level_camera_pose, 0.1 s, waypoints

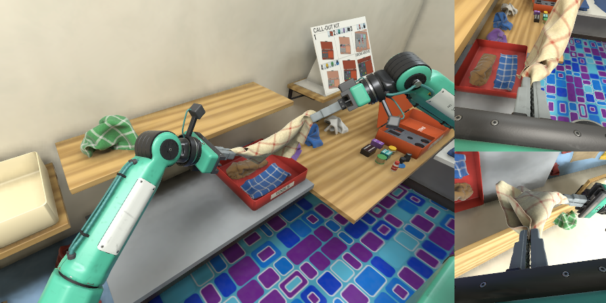R 226 327 566, -80 59 10, -41 -43 -80, 3. L 2 402 510, 68 50 54, 59 6 -80, 2. Base. Camera 1605, 0 61 79, 100 1 0
R557582391420559510459457420003 L501601377568550554559506420002 B500500500

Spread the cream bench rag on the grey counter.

R557591391413550497481460410005 L500594375558564551560508421003
